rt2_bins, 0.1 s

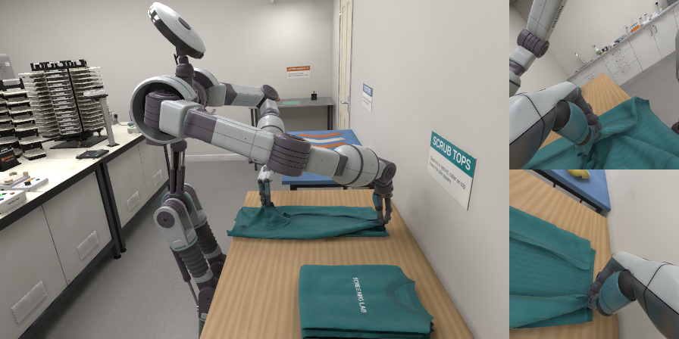R 813 -62 56, 1 -24 -97, 42 88 -21, 0, tips 21 46 153, 30 63 155, 4 58 152. L 324 13 107, 1 -32 -95, -1 95 -32, 0, tips 17 -49 153, 30 -58 153, 5 -63 154. Base. Camera 482 -1335 763, -13 93 -35, 99 12 -7

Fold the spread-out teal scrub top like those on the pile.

0 129 129 125 128 127 127 255 128 128 128 128 128 128 128 128 128 126 131 124 125 128 129 255 128 128 128 128 128 128 128 128 128 128 128 128
